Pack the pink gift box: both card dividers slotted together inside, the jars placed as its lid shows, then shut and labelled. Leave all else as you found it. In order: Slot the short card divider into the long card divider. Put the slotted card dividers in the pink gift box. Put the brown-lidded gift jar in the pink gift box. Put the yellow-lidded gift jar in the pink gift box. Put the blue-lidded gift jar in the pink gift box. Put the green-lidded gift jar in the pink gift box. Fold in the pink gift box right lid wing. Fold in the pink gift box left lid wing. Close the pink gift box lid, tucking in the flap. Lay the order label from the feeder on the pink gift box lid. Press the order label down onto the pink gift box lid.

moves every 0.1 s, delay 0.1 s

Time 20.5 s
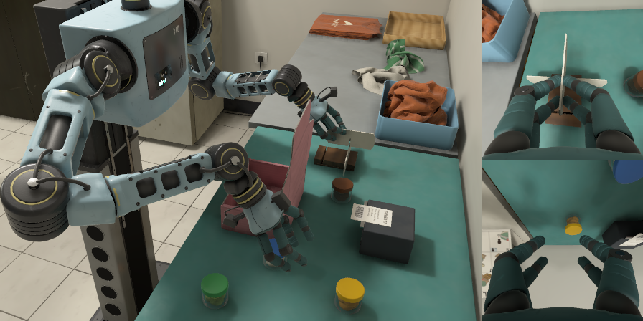C534 R524655406561577480532500595049t519467631i519532631m481532631r481468631e422609384 L569670539570570488475508403000t519507630i519493631m481493631r481506630e470650589

L499518500i500513493
L499519500
L499518501
L499513501
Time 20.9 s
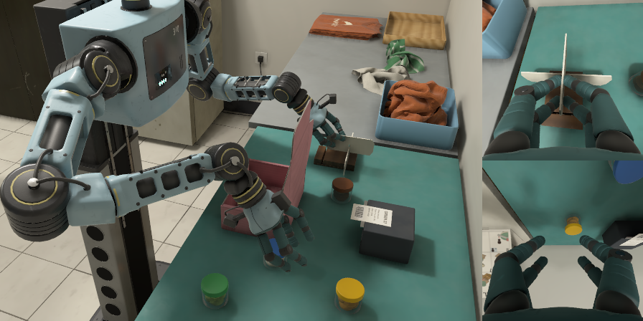C534 R524655406561577480532500595049t519467631i519532631m481532631r481468631e422609384 L569676539570570488475508403000t519507630i519493630m481493631r481507630e468651588

hold
hold
hold
hold
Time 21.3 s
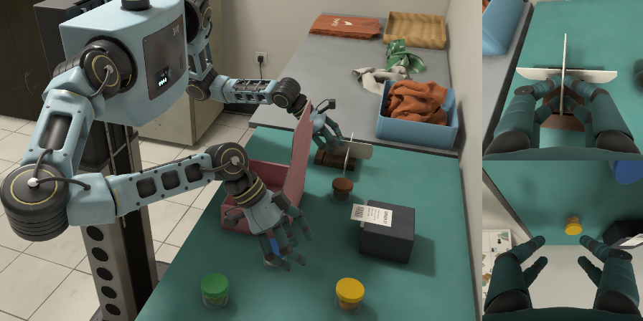C534 R524655406561577480532500595049t519467631i519532631m481532631r481468631e422609384 L569679539571570488475508404000t519507630i519493630m481493631r481507630e467651588

L500499501t500497499i500506497m500507497r500495498
L500498501t500499500i500499500m500501500r500501500
Lt500502500i500498500m500498500r500502500
L499496500t500504500i500496500m500496500r500504500
